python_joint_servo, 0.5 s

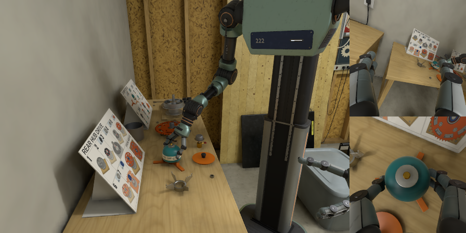R joints -24 14 98 0 -41 113, 399 -343 57, 55 -13 -82, -23 -97 0, 82, tips 0 -51 145, 12 48 147, -12 48 146. L joints -8 28 73 127 -64 -1, 473 255 212, 58 -81 -7, -74 -56 38, 126, tips 0 75 145, 12 -74 147, -12 -74 147. Torso joints 930. Base. Camera 1047 333 598, -66 -66 -36, -69 72 -5
right.servo_j([-0.415, 0.247, 1.717, 0.000, -0.721, 1.975])
right.gripper.move(0.082)
right.move_thumb(0.000, -0.051, 0.145)
right.move_index(0.012, 0.048, 0.147)
right.move_middle(-0.012, 0.048, 0.146)
left.servo_j([-0.138, 0.489, 1.276, 2.222, -1.110, -0.017])
left.gripper.move(0.126)
left.move_thumb(0.000, 0.075, 0.145)
left.move_index(0.012, -0.074, 0.147)
left.move_middle(-0.012, -0.074, 0.147)
torso.move(0.930)
base.move(0.000, 0.000, 0.000)

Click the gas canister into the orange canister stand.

right.servo_j([-0.402, 0.236, 1.668, -0.006, -0.684, 1.969])
right.gripper.move(0.067)
right.move_thumb(0.000, -0.014, 0.139)
right.move_index(0.012, 0.019, 0.143)
right.move_middle(-0.012, 0.019, 0.142)
